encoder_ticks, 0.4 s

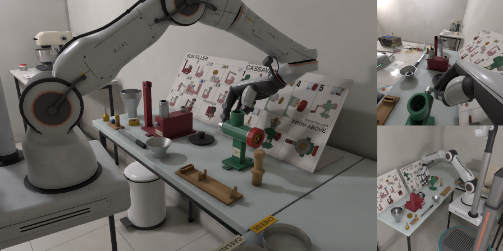R joints 7 49 68 -105 -120 125, 583 54 107, -49 2 -87, -3 100 4, 0, tips 20 57 176, 32 76 178, 8 78 178, -15 61 79, -31 59 72. Torso joints 479. Base. Camera 14 -672 435, 47 81 -35, 87 -50 0
2128,2602,2827,855,686,3467,0,20,57,176,32,76,178,8,78,178,-15,61,79,-31,59,72,479,0,0,2048

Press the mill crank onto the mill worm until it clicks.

2131,2604,2823,855,681,3468,0,27,93,161,29,54,168,7,62,169,-14,61,80,-30,59,72,479,0,0,2048
